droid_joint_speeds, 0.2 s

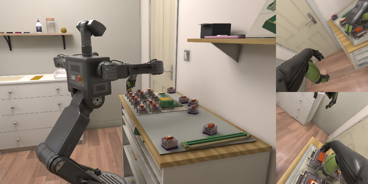R joints 90 16 -99 99 71 -47 30, 443 98 907, -1 0 -100, 48 87 0, 58, tips 15 9 124, 24 82 125, 6 82 125, -10 43 56, -22 41 51. L joints 105 89 -97 119 87 -61 11, 421 361 1000, 0 0 -100, -94 34 0, 60, tips 15 -9 125, 24 -84 125, 7 -84 126, -10 -41 66, -21 -39 59. Torso joints 396. Base. Camera -673 -1222 1339, 66 71 -24, 73 -68 -1

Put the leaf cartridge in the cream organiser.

[0.10, 0.03, 0.08, 0.00, 0.12, -0.10, -0.01, 0.26, 0.000, -0.020, 0.000, 0.000, 0.025, 0.000, 0.000, 0.028, 0.000, 0.001, -0.009, 0.016, -0.003, 0.000, 0.013, 0.00, 0.00, 0.00, 0.00, 0.00, 0.00, 0.00, 0.38, 0.000, 0.000, 0.000, 0.000, 0.000, 0.000, 0.000, 0.000, 0.000, 0.000, 0.000, 0.000, 0.000, 0.000, 0.000, 0.000, 0.000, 0.000, 0.00]
